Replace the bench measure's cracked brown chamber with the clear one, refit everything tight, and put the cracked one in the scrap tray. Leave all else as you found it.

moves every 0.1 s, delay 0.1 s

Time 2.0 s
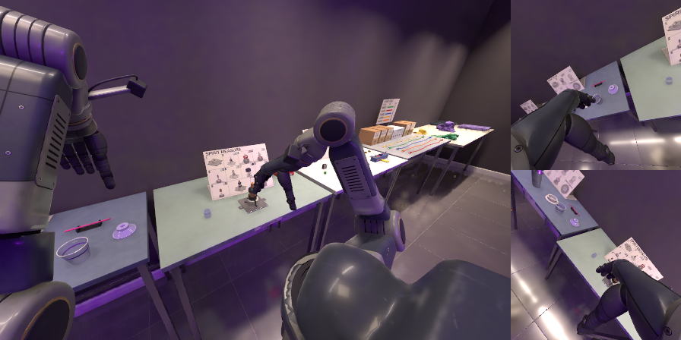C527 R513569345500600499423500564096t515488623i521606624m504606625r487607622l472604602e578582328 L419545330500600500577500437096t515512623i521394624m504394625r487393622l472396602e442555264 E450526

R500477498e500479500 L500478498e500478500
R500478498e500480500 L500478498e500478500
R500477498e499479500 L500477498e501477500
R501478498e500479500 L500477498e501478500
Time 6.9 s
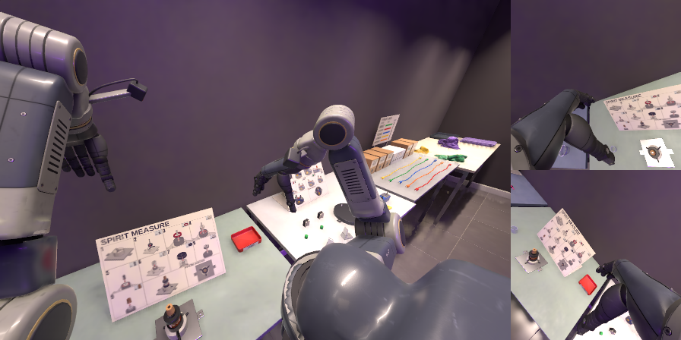C527 R513571344500600499423500564096t515488623i521606624m504606625r487607622l472604602e578582326 L419546330500600500577500437096t515512623i521394624m504394625r487393622l472396602e441555264 E450526

B507473499
B506477499
B505482499
B504487500
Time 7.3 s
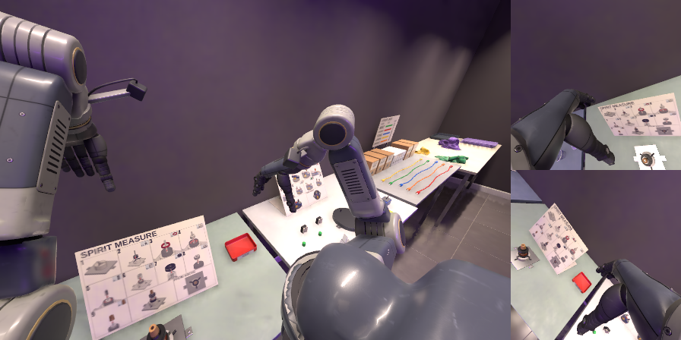C527 R513571344500600499423500564096t515488623i521606624m504606625r487607622l472604602e578582327 L419546330500600500577500437096t515512623i521394624m504394625r487393622l472396602e441555264 E450526

B502492500
hold
hold
hold
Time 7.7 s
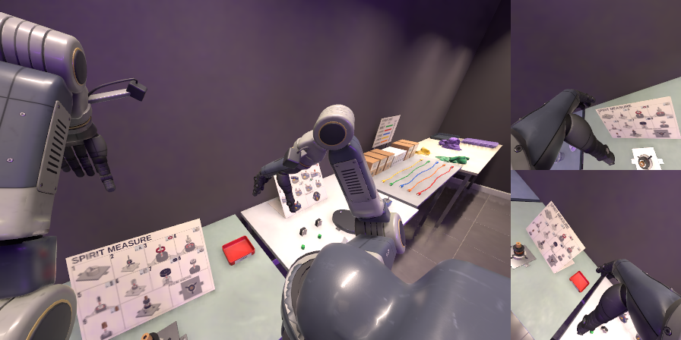C527 R513571344500600499423500564096t515488623i521606624m504606625r487607622l472604602e578582326 L419546330500600499577500437096t515512623i521394624m504394625r487393622l472396602e441555264 E450526

hold
hold
hold
E508505
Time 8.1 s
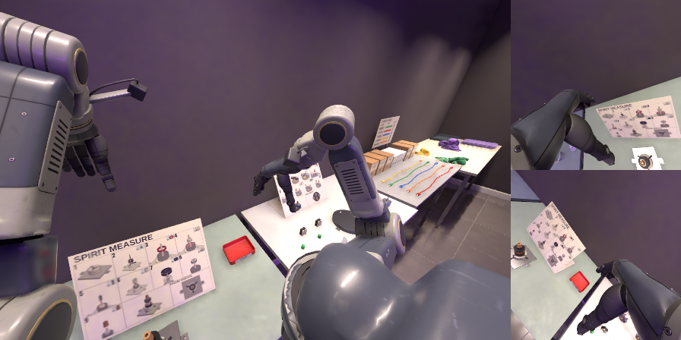C527 R514571345500600499423500564096t515488623i521606624m504606625r487607622l472604602e578582327 L419546330500600500577500437096t515512623i521394624m504394625r487393622l472396602e442555265 E450526

L500499497 E531518
E564536
E595553
E614564
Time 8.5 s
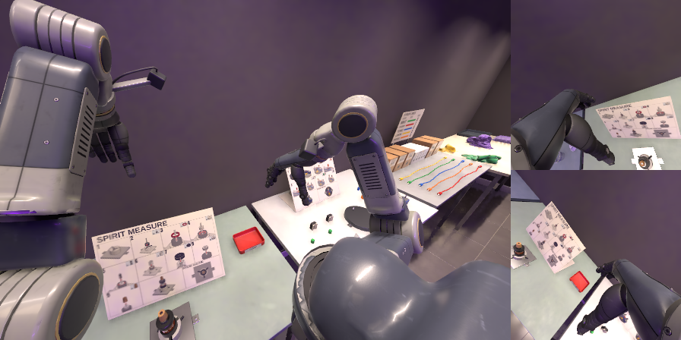C532 R533569341500600499434500575096t515488623i521606624m504606625r487607622l472604602e593580313 L437544343500600500566500425096t515512623i521394624m504394625r487393622l472396602e448553274 E459532

E616565
E600557
E569539
hold
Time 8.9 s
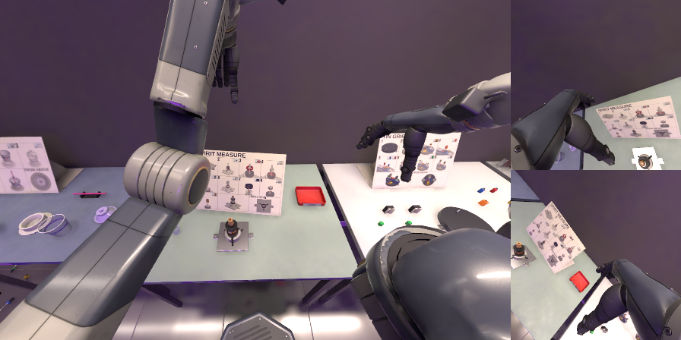C546 R578563320500600500472500596096t515488623i521606624m504606625r487607622l472604602e621575269 L492539361500600500528500404096t515512623i521394624m504394625r487393622l472396602e473548294 E484546

hold
hold
hold
hold
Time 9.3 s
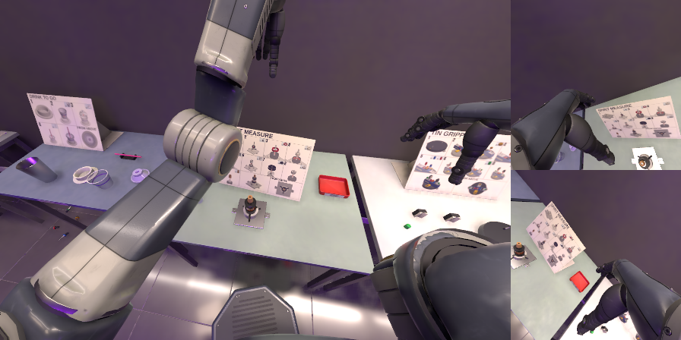C551 R589562310499600500485500599096t515488623i521606624m504606625r487607622l472604602e625573254 L509537362500600500515500401096t515512623i521394624m504394625r487393622l472396602e482546298 E491550

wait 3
Ri501500500r500489501l500498501
Ri502500500m501500500r500458494l502476507
Ri502500500m502500500r502437467l506446496
Rr503451448l507440468
